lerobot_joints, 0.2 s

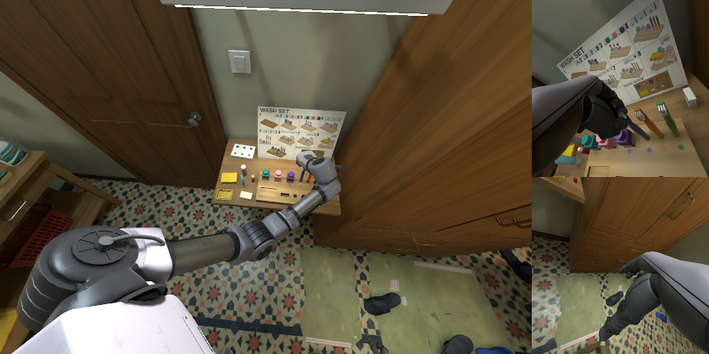R joints -41 21 129 5 -50 17, 271 -329 84, 0 0 -100, 100 0 0, 96, tips 15 -12 123, 26 105 124, 5 106 125, -16 106 122, -40 102 103. L joints 35 -14 58 -51 -73 70, 657 233 175, 10 7 -99, -55 -83 -12, 0, tips 14 -39 123, 22 -60 126, 5 -48 123, -12 -43 56, -28 -40 51. Torso joints 539. Base. Head 45 60. Camera 208 48 856, 35 36 -86, 71 -70 0
{"right_j1.pos": -41.2, "right_j2.pos": 20.9, "right_j3.pos": 128.7, "right_j4.pos": 5.5, "right_j5.pos": -49.8, "right_j6.pos": 17.0, "right_grip.pos": 100, "right_thumb_x.pos": 15.0, "right_thumb_y.pos": -12.1, "right_thumb_z.pos": 123.1, "right_index_x.pos": 25.9, "right_index_y.pos": 105.5, "right_index_z.pos": 124.4, "right_middle_x.pos": 5.0, "right_middle_y.pos": 106.4, "right_middle_z.pos": 125.3, "right_ring_x.pos": -16.1, "right_ring_y.pos": 106.2, "right_ring_z.pos": 121.7, "right_little_x.pos": -39.7, "right_little_y.pos": 102.0, "right_little_z.pos": 103.2, "left_j1.pos": 34.9, "left_j2.pos": -14.2, "left_j3.pos": 58.0, "left_j4.pos": -50.8, "left_j5.pos": -73.3, "left_j6.pos": 69.6, "left_grip.pos": 0, "left_thumb_x.pos": 14.2, "left_thumb_y.pos": -39.1, "left_thumb_z.pos": 122.6, "left_index_x.pos": 21.6, "left_index_y.pos": -60.1, "left_index_z.pos": 126.1, "left_middle_x.pos": 5.0, "left_middle_y.pos": -48.4, "left_middle_z.pos": 123.2, "left_ring_x.pos": -11.8, "left_ring_y.pos": -42.9, "left_ring_z.pos": 55.9, "left_little_x.pos": -27.7, "left_little_y.pos": -39.9, "left_little_z.pos": 50.9, "t1.pos": 539.2, "forward.pos": 0.0, "left.pos": 0.0, "turn_left.pos": 0.0, "pan.pos": 45.3, "tilt.pos": 59.9}

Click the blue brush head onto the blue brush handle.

{"right_j1.pos": -41.6, "right_j2.pos": 21.1, "right_j3.pos": 128.8, "right_j4.pos": 5.4, "right_j5.pos": -49.6, "right_j6.pos": 17.3, "right_grip.pos": 100, "right_thumb_x.pos": 15.0, "right_thumb_y.pos": -12.0, "right_thumb_z.pos": 123.1, "right_index_x.pos": 25.9, "right_index_y.pos": 105.4, "right_index_z.pos": 124.4, "right_middle_x.pos": 5.0, "right_middle_y.pos": 106.3, "right_middle_z.pos": 125.3, "right_ring_x.pos": -16.1, "right_ring_y.pos": 106.2, "right_ring_z.pos": 121.8, "right_little_x.pos": -39.7, "right_little_y.pos": 102.0, "right_little_z.pos": 103.2, "left_j1.pos": 34.0, "left_j2.pos": -14.2, "left_j3.pos": 57.2, "left_j4.pos": -50.8, "left_j5.pos": -72.6, "left_j6.pos": 70.4, "left_grip.pos": 0, "left_thumb_x.pos": 18.3, "left_thumb_y.pos": -66.5, "left_thumb_z.pos": 109.6, "left_index_x.pos": 19.6, "left_index_y.pos": -38.2, "left_index_z.pos": 117.1, "left_middle_x.pos": 5.0, "left_middle_y.pos": -37.4, "left_middle_z.pos": 116.3, "left_ring_x.pos": -11.7, "left_ring_y.pos": -43.0, "left_ring_z.pos": 55.9, "left_little_x.pos": -27.5, "left_little_y.pos": -39.9, "left_little_z.pos": 50.8, "t1.pos": 538.7, "forward.pos": 0.1, "left.pos": -0.1, "turn_left.pos": 0.0, "pan.pos": 45.3, "tilt.pos": 59.9}
